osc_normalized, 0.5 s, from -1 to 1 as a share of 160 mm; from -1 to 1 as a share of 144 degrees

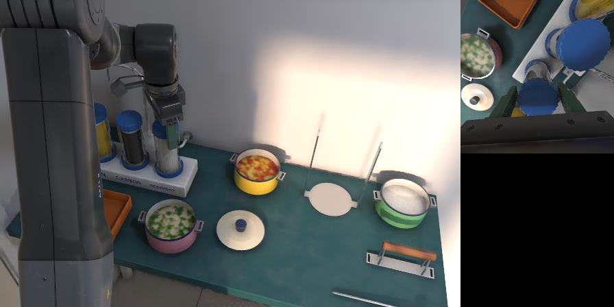R 586 59 956, 0 0 -100, 78 62 0, 68. Camera -82 -210 1602, 70 13 -70, 21 -98 4

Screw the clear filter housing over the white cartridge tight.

[-0.001, 0.003, -0.001, 0.000, -0.001, 0.416, -0.23]
